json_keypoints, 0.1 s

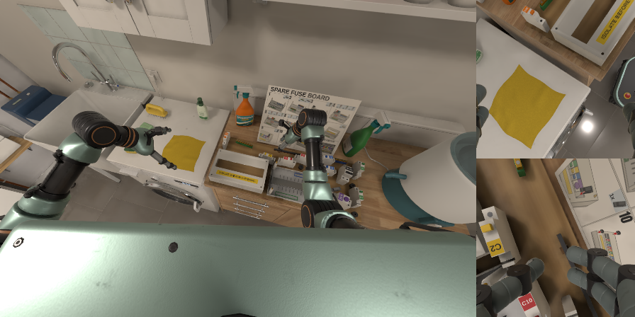R 566 -200 123, 23 17 -96, 82 -57 9, 21, tips 0 -20 145, 12 19 147, -12 19 147. L 440 271 255, 35 -32 -88, -92 -32 -24, 126, tips 0 75 145, 12 -74 147, -12 -74 147. Base. Camera 123 4 759, 49 1 -87, 3 -100 0
{"right": {"points": [538.6, -220.2, 237.7, 549.0, -188.5, 120.6, 582.6, -212.0, 124.5], "thumb": [0.0, -19.6, 145.1], "index": [11.5, 18.7, 146.6], "middle": [-11.5, 18.7, 146.6]}, "left": {"points": [397.9, 310.1, 361.0, 372.6, 248.0, 237.6, 506.5, 294.3, 273.3], "thumb": [0.0, 75.1, 145.5], "index": [11.5, -74.1, 146.5], "middle": [-11.5, -74.1, 146.5]}, "base": [0.0, 0.0, 0.000]}

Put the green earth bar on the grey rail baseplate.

{"right": {"points": [536.6, -219.9, 238.6, 546.8, -188.0, 121.4, 581.1, -211.9, 125.5], "thumb": [0.0, -19.7, 145.2], "index": [11.5, 18.7, 146.3], "middle": [-11.5, 18.7, 146.3]}, "left": {"points": [395.6, 310.4, 361.7, 370.4, 248.5, 238.2, 504.3, 294.7, 274.1]}, "base": [1.7, 33.3, 0.095]}
